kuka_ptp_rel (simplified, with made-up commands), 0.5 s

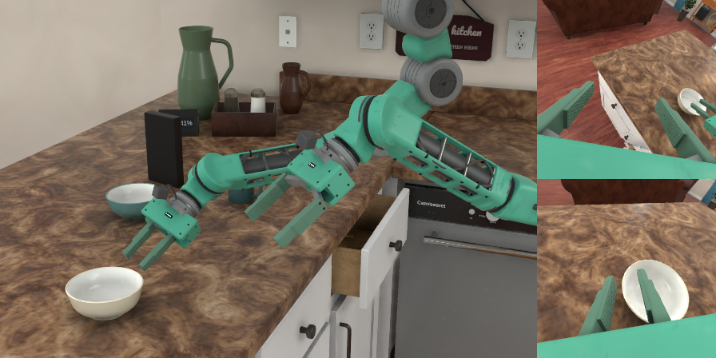R joints 12 -16 53 49 48 -43 123, 646 -280 129, 82 20 -53, 42 -85 33, 34. L joints -23 -21 41 101 141 84 -9, 538 74 319, 80 -8 -60, -10 -100 0, 104. Torso joints 602. Base. Camera 1081 1043 798, -46 -82 -34, -87 49 -1

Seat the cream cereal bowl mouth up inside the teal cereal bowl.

R: PTP_REL {A1 -0.45, A2 6.80, A3 -7.57, A4 -5.28, A5 3.68, A6 5.81, A7 -7.89}
